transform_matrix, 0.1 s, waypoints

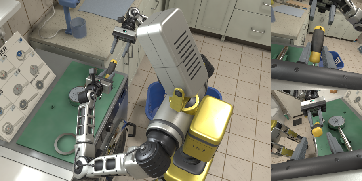R 447 -250 1042, -8 88 -47, 100 9 0, 52. L 439 -150 997, 8 -96 -25, -100 -9 0, 30. Base. Camera -58 604 1996, 26 -57 -78, -89 -46 3
right matrix: -0.042 0.996 -0.082 0.447 0.464 0.092 0.881 -0.250 0.885 -0.001 -0.466 1.042; gripper: 0.052
left matrix: 0.024 -0.996 0.082 0.439 -0.253 -0.086 -0.964 -0.150 0.967 0.002 -0.255 0.997; gripper: 0.030
base: 0.000 0.000 0.000

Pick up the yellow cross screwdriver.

right matrix: -0.033 0.997 -0.069 0.446 0.462 0.077 0.884 -0.247 0.886 -0.003 -0.463 1.040
left matrix: 0.024 -0.996 0.082 0.439 -0.255 -0.086 -0.963 -0.150 0.967 0.002 -0.256 0.997; gripper: 0.020
